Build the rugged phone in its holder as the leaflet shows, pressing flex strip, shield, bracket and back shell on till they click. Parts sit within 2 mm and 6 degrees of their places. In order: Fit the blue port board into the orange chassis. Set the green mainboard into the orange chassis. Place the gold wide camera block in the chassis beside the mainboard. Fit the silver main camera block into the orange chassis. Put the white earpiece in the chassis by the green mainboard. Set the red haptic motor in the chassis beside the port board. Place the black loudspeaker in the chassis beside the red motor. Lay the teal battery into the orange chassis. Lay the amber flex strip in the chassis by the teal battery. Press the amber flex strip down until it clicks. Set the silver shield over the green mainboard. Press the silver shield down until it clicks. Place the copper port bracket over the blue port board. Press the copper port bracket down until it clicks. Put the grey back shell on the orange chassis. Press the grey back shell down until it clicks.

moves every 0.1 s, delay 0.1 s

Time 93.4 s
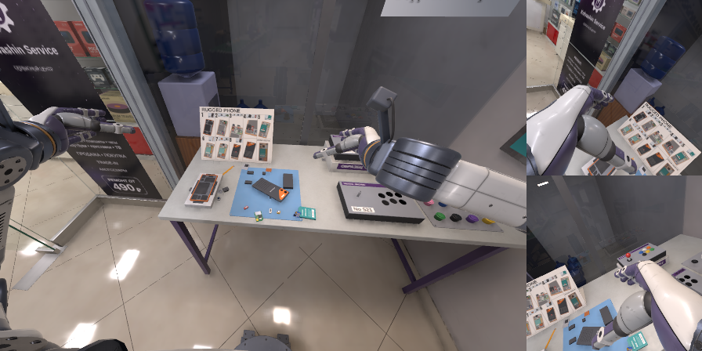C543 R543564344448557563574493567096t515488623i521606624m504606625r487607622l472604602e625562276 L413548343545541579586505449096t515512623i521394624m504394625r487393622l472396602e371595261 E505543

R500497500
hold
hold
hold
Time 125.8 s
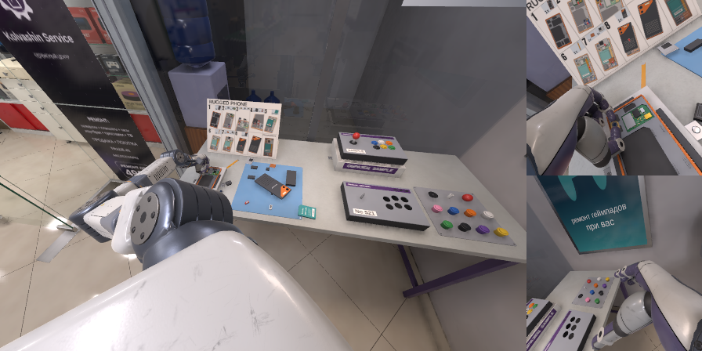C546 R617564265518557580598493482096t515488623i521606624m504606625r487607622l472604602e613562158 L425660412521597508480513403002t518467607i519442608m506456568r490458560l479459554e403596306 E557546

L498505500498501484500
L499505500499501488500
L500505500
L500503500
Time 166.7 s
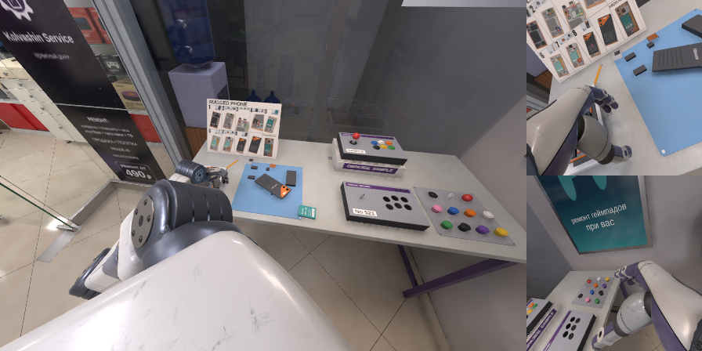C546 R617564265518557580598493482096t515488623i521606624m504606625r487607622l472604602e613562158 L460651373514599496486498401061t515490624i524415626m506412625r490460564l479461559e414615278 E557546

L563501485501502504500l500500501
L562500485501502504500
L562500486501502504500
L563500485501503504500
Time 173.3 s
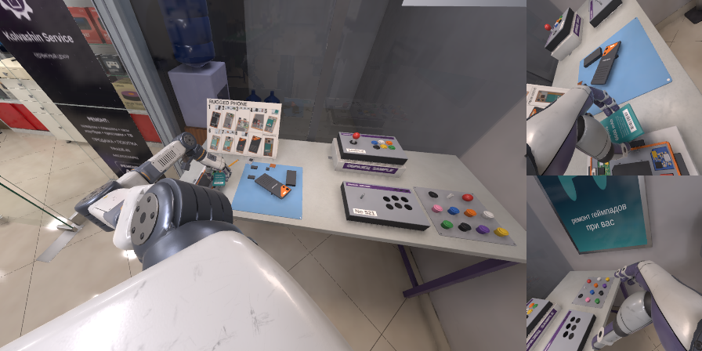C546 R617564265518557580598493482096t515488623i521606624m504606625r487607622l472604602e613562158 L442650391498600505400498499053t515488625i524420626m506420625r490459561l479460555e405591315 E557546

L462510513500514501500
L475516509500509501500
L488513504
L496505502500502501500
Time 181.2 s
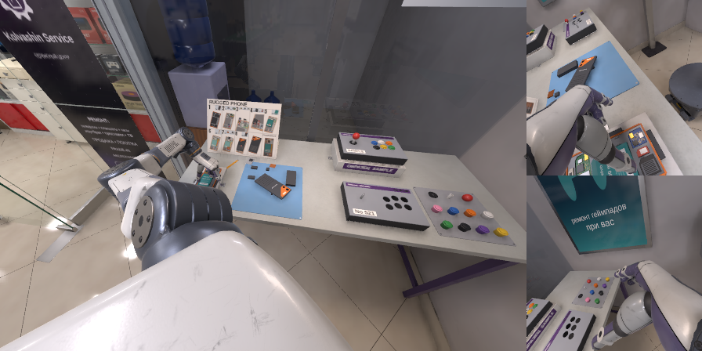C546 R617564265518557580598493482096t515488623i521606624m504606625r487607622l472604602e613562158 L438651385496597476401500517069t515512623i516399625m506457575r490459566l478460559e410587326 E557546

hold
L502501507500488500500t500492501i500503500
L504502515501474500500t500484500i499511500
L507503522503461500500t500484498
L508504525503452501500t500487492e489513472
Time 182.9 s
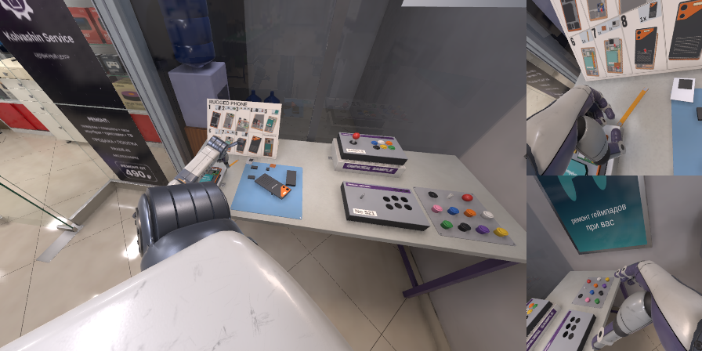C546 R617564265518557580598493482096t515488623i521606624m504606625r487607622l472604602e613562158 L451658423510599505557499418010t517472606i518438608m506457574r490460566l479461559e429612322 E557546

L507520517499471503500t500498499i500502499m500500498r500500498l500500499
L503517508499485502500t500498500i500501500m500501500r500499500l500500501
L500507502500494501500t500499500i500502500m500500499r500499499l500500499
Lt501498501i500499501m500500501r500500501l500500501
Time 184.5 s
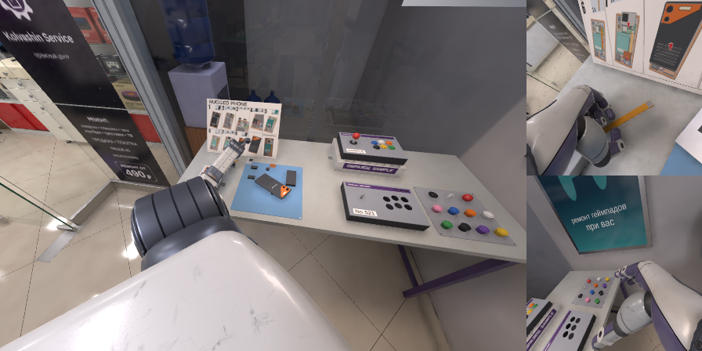C546 R617564265518557580598493482096t515488623i521606624m504606625r487607622l472604602e613562158 L451670429505600507578500437006t518468606i518438608m506457574r490460566l478461560e443614331 E557546

hold
Li501505500
Lt500498500i501505500
L500500500t500502499i500502499
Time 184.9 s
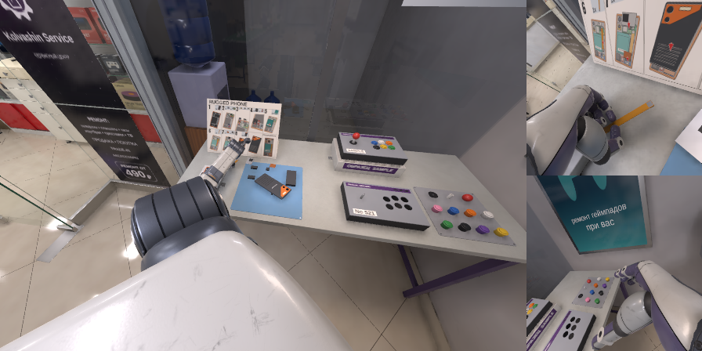C546 R617564265518557580598493482096t515488623i521606624m504606625r487607622l472604602e613562158 L451670429505600507578500437000t518464607i519443609m507457574r490460566l478461560e443614331 E557546

Lt500499498i500504497m500500498r500500498l501500498
Lm500500497r500500497
Lt501495498i501503498m500500497l501500497
Lm500500497r500500497
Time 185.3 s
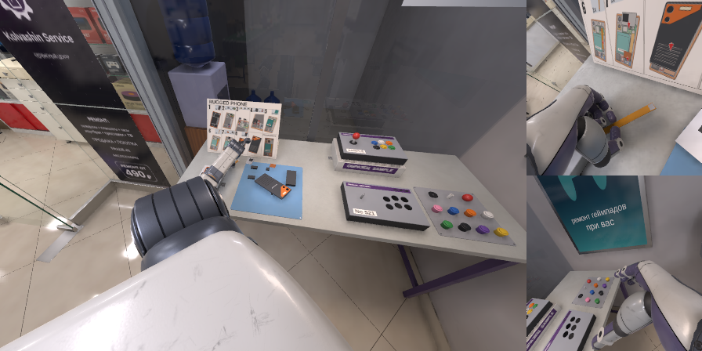C546 R617564265518557580598493482096t515488623i521606624m504606625r487607622l472604602e613562158 L451670429505600507578500437001t517466606i519444607m507456571r490460563l479460557e443614331 E557546

Lm500500497r500500497l500500498
Li500503499m500500497l500500498
Lm500500497r500500497l500500498
L500498500
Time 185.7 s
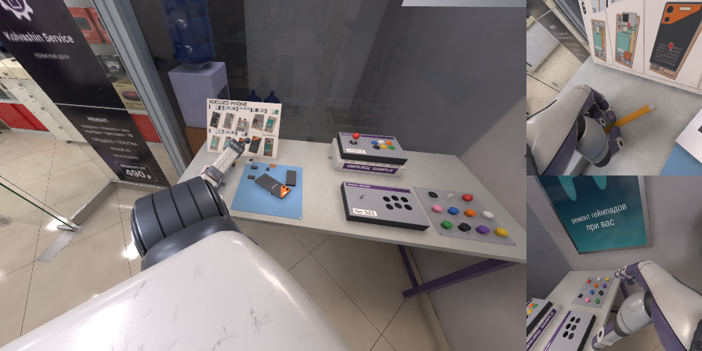C546 R617564265518557580598493482096t515488623i521606624m504606625r487607622l472604602e613562158 L451670429505600507578500437000t518466607i519444608m507456568r490460560l479460555e443614331 E557546

L500495500m500500497r500499498l500499498
L500486500
L499477499500499500500e491494501
L495472489500495500500m500499499r499499499l500499499
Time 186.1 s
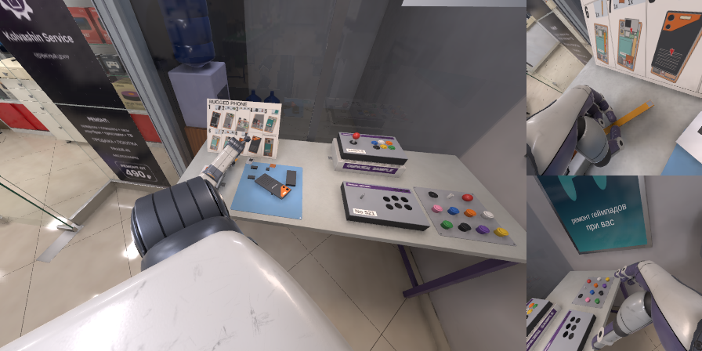C546 R617564265518557580598493482096t515488623i521606624m504606625r487607622l472604602e613562157 L451664429505600507578500437000t518465606i518444608m507456565r491459558l479459553e441613331 E557546

L490473476500491501500
L486482464501486501500
L483492457501483501500
L482499454500481502500
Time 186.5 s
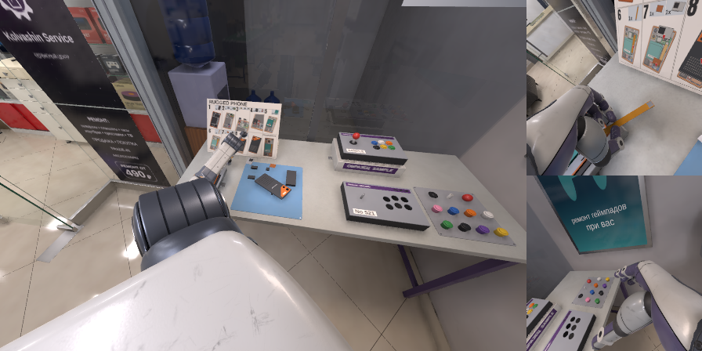C546 R617564265518557580598493482096t515488623i521606624m504606625r487607622l472604602e613562158 L446656416503600509588502452001t518465606i518444608m507455564r490458558l478459552e435616323 E557546

L481501453500481502500e491512471
L481501453500481502500e491511471
L481502454500481502500e494511472
L485506463500484502500
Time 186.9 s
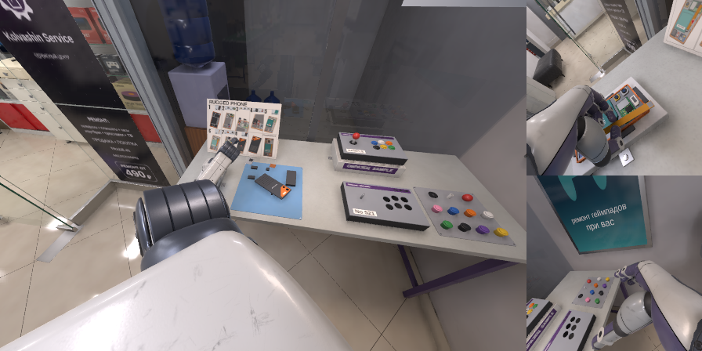C546 R617564265518557580598493482096t515488623i521606624m504606625r487607622l472604602e613562157 L438656397498599510597505477001t518465606i518444608m507455564r490458558l478459552e431621310 E557546

L490511473499489502500
L495510485499494501500
L498506495
hold
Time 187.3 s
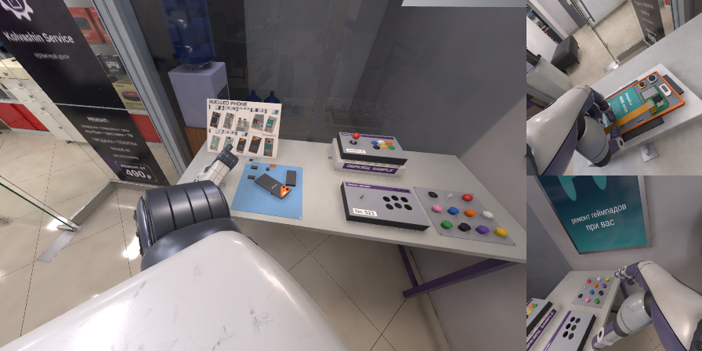C546 R617564265518557580598493482096t515488623i521606624m504606625r487607622l472604602e613562157 L435660390495599509599506487001t518465606i518444608m507455564r490458558l478459552e432624305 E557546

hold
hold
L500502499501504501500
L500504500502507503500
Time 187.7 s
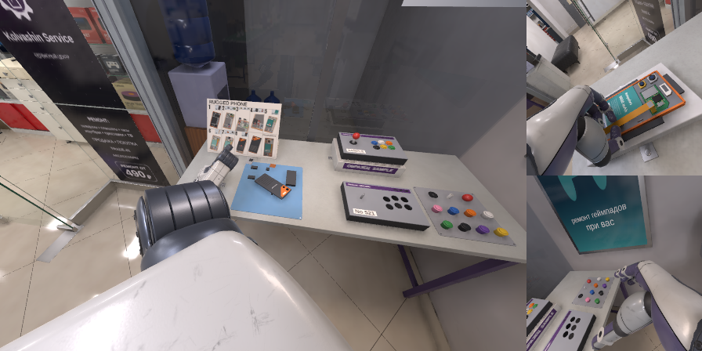C546 R617564265518557580598493482096t515488623i521606624m504606625r487607622l472604602e613562158 L435660390495599510599507486001t518465606i518444608m507455564r490458558l478459552e431624305 E557546

L500505500
L500503500
L500502500500501500500
Lt500497498r500499500
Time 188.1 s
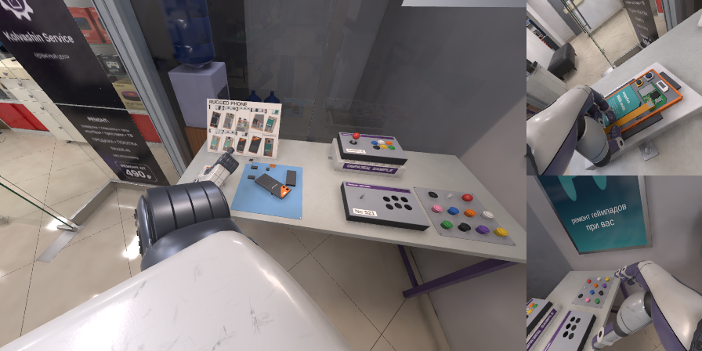C546 R617564265518557580598493482096t515488623i521606624m504606625r487607622l472604602e613562158 L435662390493599511598509481001t518465606i518444608m507455564r490458558l478459552e430623303 E557546

Lt500499500i500501500r500499500
Lt500501500i500499500r500501500
Lt500504501i500497500r500501500
hold
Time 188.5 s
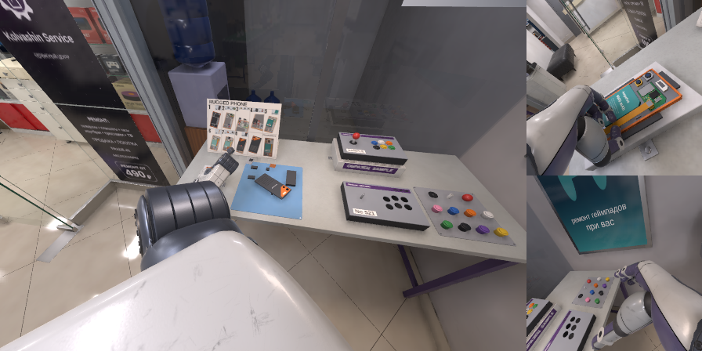C546 R617564265518557580598493482096t515488623i521606624m504606625r487607622l472604602e613562158 L435662390493599511598509481002t518466607i518443608m507455564r490459558l478459552e430623303 E557546

Lt500501500i500496500m500501504r500500502l500501502
Lm500500506r500500504
Lm500500506r500501503l501502503
Lm500500506r500500502l501502503
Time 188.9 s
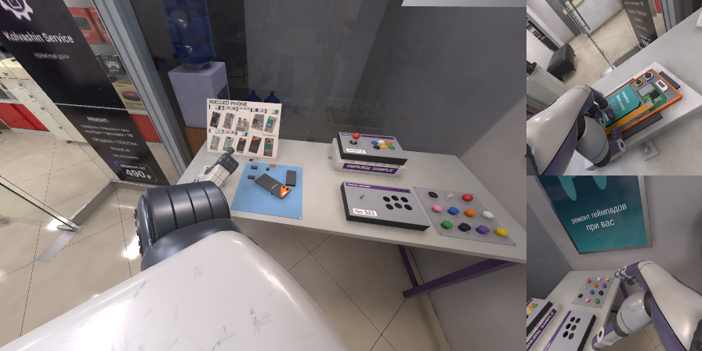C546 R617564265518557580598493482096t515488623i521606624m504606625r487607622l472604602e613562158 L435662390493599511598509481005t518467607i518439608m507456569r490459561l478460554e430623303 E557546

Lr500500502l501501503
Lr500500502l500501503
Lm499500501r500500502l500500502
L500497500r500500502l500500502
L500493500500503500500m500500501r500500502
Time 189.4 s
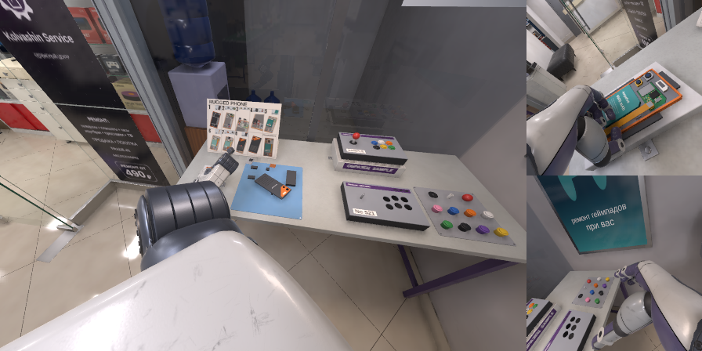C546 R617564265518557580598493482096t515488623i521606624m504606625r487607622l472604602e613562158 L435662390493599511598509481005t518467607i518439608m506456573r490459563l479461558e430623303 E557546

L500492502501517498500r500500502
L500494503502533496500t500506500i499494500e466484475
L500497503502541496500t499508500i498492499e458477470
L500498503502543495500
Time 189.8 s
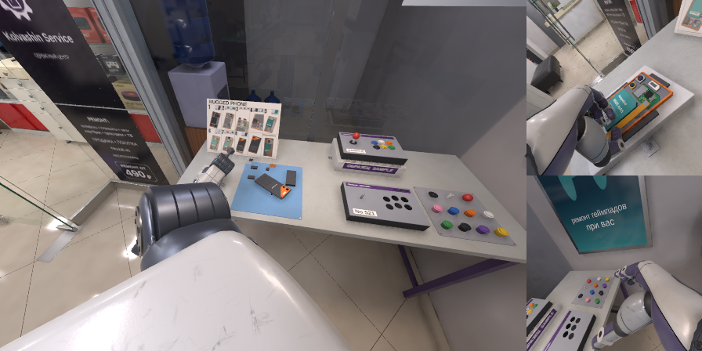C546 R617564265518557580598493483096t515488623i521606624m504606625r487607622l472604602e613562157 L435659391500599514588507452009t518470607i518436608m506456574r490459566l479461559e419618295 E557546

L501500504501544494500
L501500505501543494500i500499500e462460486
L501500505500543494500e465457497
L501500505499542494500e472459506
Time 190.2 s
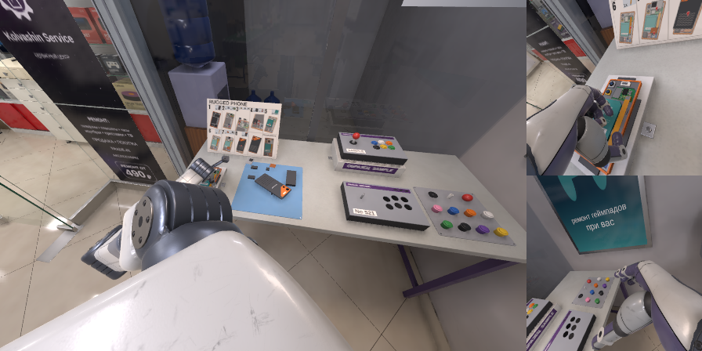C546 R617564265518557580598493482096t515488623i521606624m504606625r487607622l472604602e613562158 L436659393515598509544502410017t517475607i517431607m506456574r490459566l479461559e404603290 E557546

L501501505499538495500e478460515
L500501506499533496500e486468519
L500503505499528496500e494481518
L500504504500516497500e501498510
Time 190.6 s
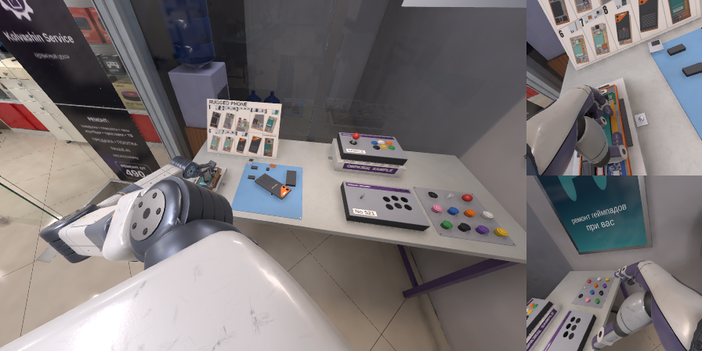C546 R617564265518557580598493482096t515488623i521606624m504606625r487607622l472604602e613562158 L437660394522597497493498400017t517475607i517431607m506456574r490459566l479461559e398590297 E557546

L500506502500506499500e504507502
L500505500e505511497
L500504499e505511496
L500502500501501500500e504510496
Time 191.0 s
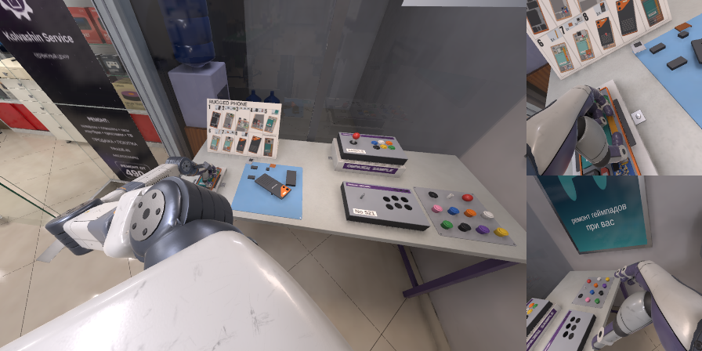C546 R617564265518557580598493482096t515488623i521606624m504606625r487607622l472604602e613562158 L437662395524597494483498401017t517475607i517431607m506456574r490459566l479461559e400594297 E557546

L500501500500502500500e504508497
L500501500500502500500e504508498
L500502500500502500500e504507498
L500503500e503506499
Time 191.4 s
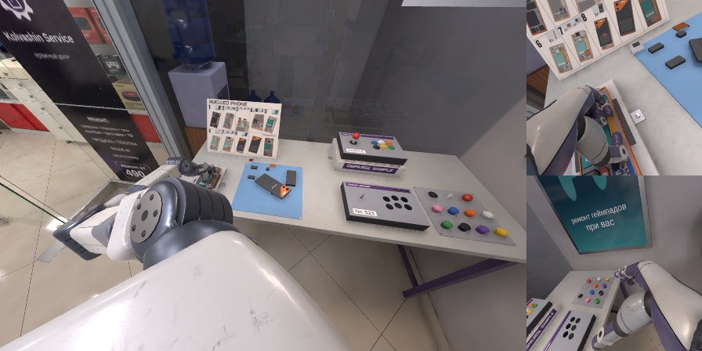C546 R617564265518557580598493482096t515488623i521606624m504606625r487607622l472604602e613562158 L437662395524597494481499402017t517475606i517431607m506456574r490459566l479461559e401597296 E557546

L500505500
L500507500
L501509500t500501500i500499501
L501511500
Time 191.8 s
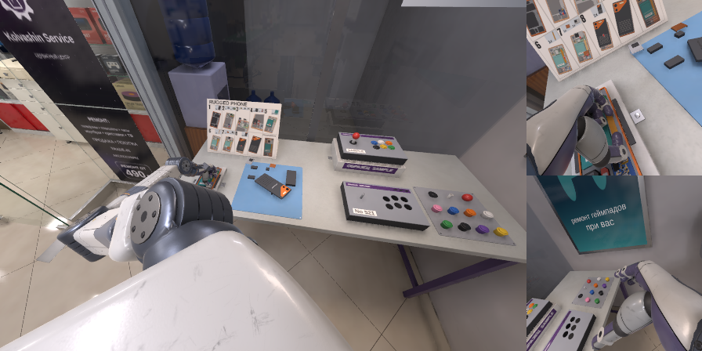C546 R617564265518557580598493482096t515488623i521606624m504606625r487607622l472604602e613562158 L437662395524597495480499402017t517475606i517431607m506456574r490459566l479461559e402598297 E557546

L501512500
Li499499502
L501510500
L500505500499499500500t500498501i500502501m500500498r500500499l500499499e503505497
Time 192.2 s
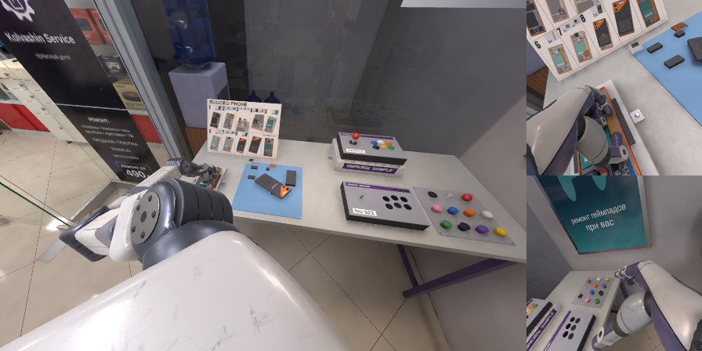C546 R617564265518557580598493482096t515488623i521606624m504606625r487607622l472604602e613562159 L437663396524597495480500402017t517476605i517431606m506456574r490459566l479461559e402598297 E557546

L499499500499498500500t500497500i500503500m500500497r500500497l501500497e504507494
L497494500499497500500m500500497e504508494
L495488501t500501501i500498501m500501500r500501500l501500500e501503496
L491485501m500500503r500500502l500500502
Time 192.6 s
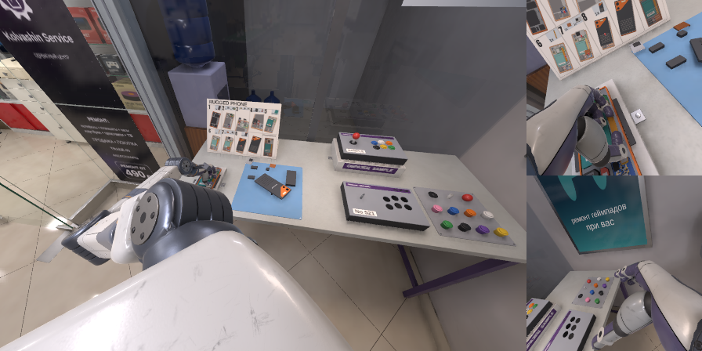C546 R617564265518557580598493482096t515488623i521606624m504606625r487607622l472604602e613562157 L437661394524597494483498401013t517473605i517433607m507456571r490460563l479461557e403601294 E557546

L489486501r500500502l500500503
L492492502r500500502
hold
hold
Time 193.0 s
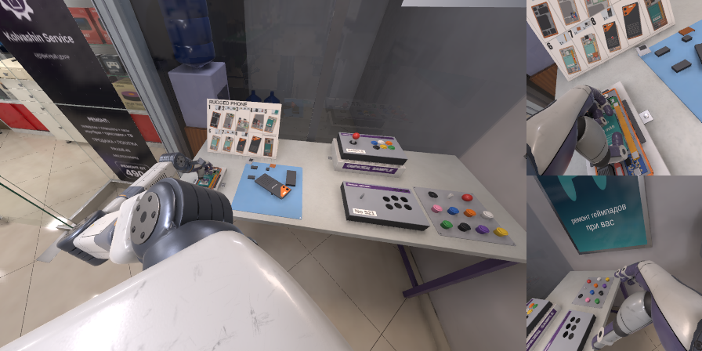C546 R617564265518557580598493482096t515488623i521606624m504606625r487607622l472604602e613562158 L433657395524597495483499401017t517475606i517430608m507456574r490460566l479461560e402599294 E557546

hold
L500500499
hold
hold
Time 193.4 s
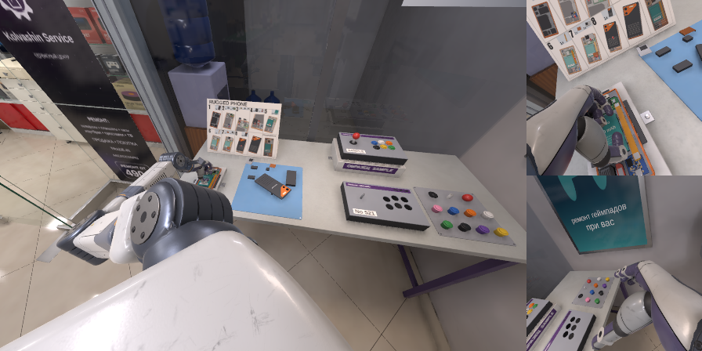C546 R617564265518557580598493482096t515488623i521606624m504606625r487607622l472604602e613562158 L433657395524597495483499401017t517475606i517430608m506456574r490460566l479461560e402599294 E557546

L511500510500490499500t499503500i499498500
L524501520500480499500t499505500i499496500
L537500530500470498500
L543500536501464498500
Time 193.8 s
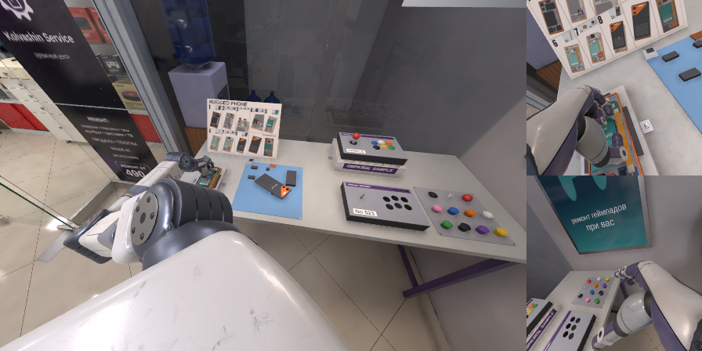C546 R617564265518557580598493482096t515488623i521606624m504606625r487607622l472604602e614562158 L440657401526597499502498400022t516479606i517428608m507456574r490460566l479461560e407604299 E557546

L547499540502461498500
L548499540502460498500
L549499540502459498500
L549499540502459499500
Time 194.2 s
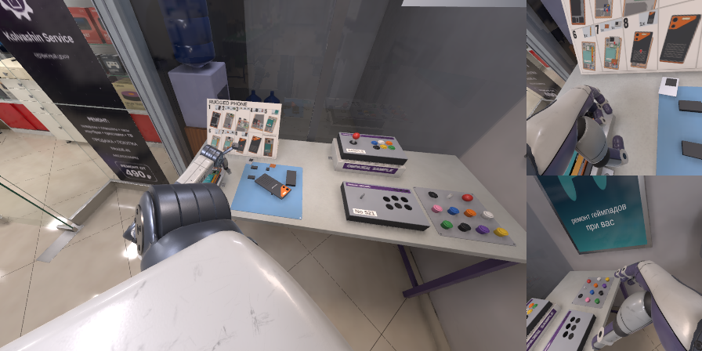C546 R617564265518557580598493482096t515488623i521606624m504606625r487607622l472604602e613562158 L458657417526595515554499416024t516480606i516426608m507456574r490460566l479461560e431619314 E557546

L548500539503460499500
L547501537503463499500e573491551
L536510528502472500500e555484541
L522517519502481501500
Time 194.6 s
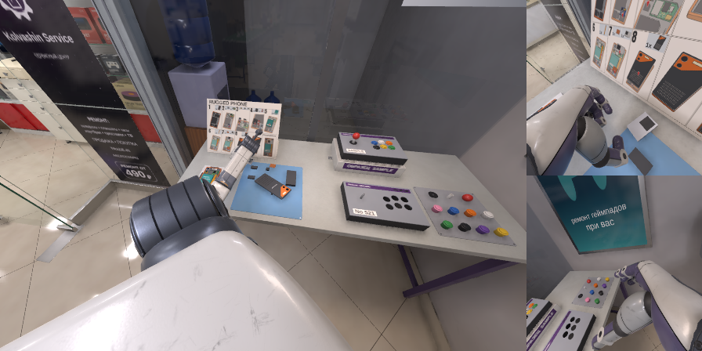C546 R617564265518557580598493482096t515488623i521606624m504606625r487607622l472604602e613562158 L477657433516594530590499456024t516480606i516426608m506456574r490460566l479461560e460618333 E557546

L510517508500491500500
L504507502500497500500
hold
L500501499
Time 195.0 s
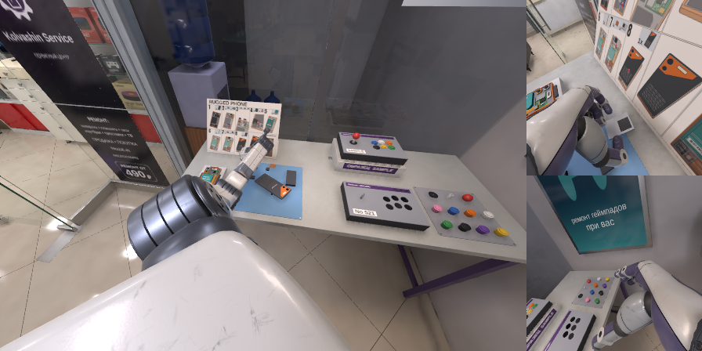C546 R617564265518557580598493482096t515488623i521606624m504606625r487607622l472604602e613562158 L481662437511594532594500467024t516480606i516426608m506456574r490460566l479461560e466617336 E557546

L500501500
hold
L500501500
L498506503
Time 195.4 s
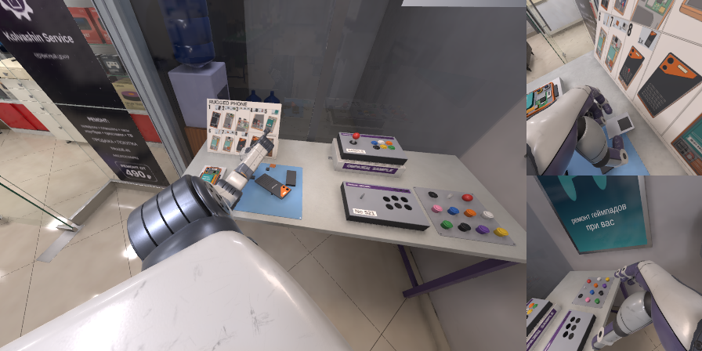C546 R617564265518557580598493482096t515488623i521606624m504606625r487607622l472604602e613562157 L481662437511594532594500467024t516480606i516426608m506456574r490460566l479461560e466617336 E557546

L496512505
L496514505
L498513503
L499508501
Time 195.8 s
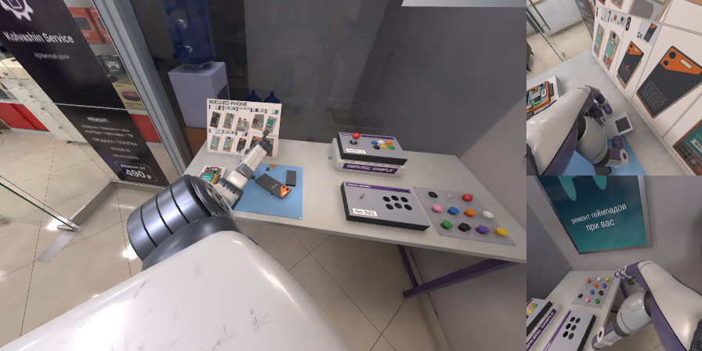C546 R617564265518557580598493482096t515488623i521606624m504606625r487607622l472604602e613562158 L480667438511594532594500467024t516480606i516426608m506456574r490460566l479461560e468616337 E557546

hold
hold
L500500500t501496500i501505500
hold
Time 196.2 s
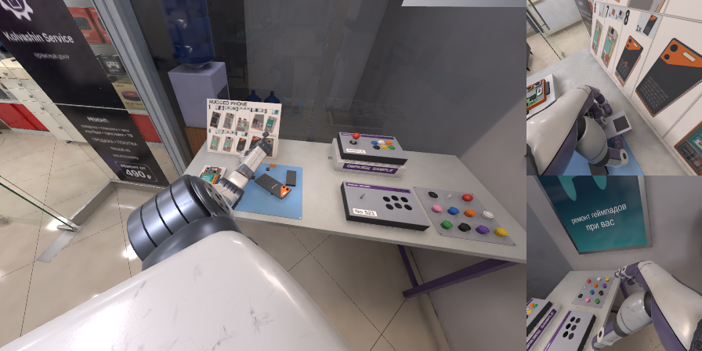C546 R617564265518557580598493482096t515488623i521606624m504606625r487607622l472604602e613562158 L480668438511594532594500467024t516480606i516426608m506456574r490460566l479461560e468616337 E557546

Li501505500
Lt500497500i500505500
Lt500501500i500501500
Lt500499499i501503498m500500498r500500498l500500499
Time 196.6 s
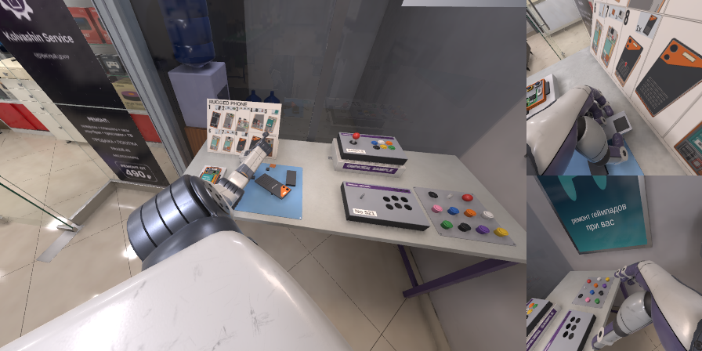C546 R617564265518557580598493482096t515488623i521606624m504606625r487607622l472604602e613562158 L480668438511594532594500467019t517477607i517431608m507456574r490460566l479461560e468616337 E557546

Lt500497499i501504498m500500497r500500497l500500497
Lt500495498i500504498m500500497l501500497
Lt500496499i500505499m500500497r500500497
Lm500500497r500500497l501499497
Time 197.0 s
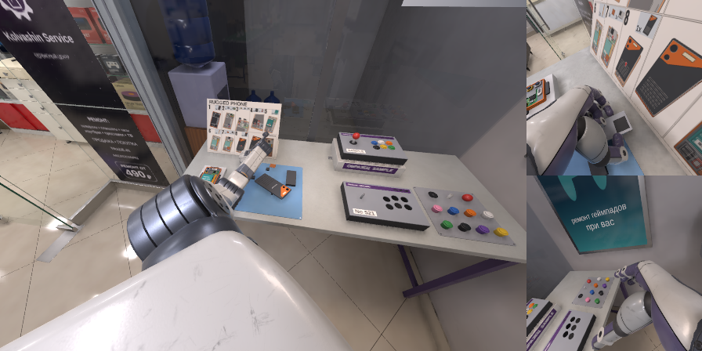C546 R617564265518557580598493482096t515488623i521606624m504606625r487607622l472604602e613562158 L480668438511594532594500467018t517477607i517431608m507456571r490460563l479461557e468616337 E557546

Lm500500497
Lm500500497r500500497
L500499500m500500497l500500498
L500495500
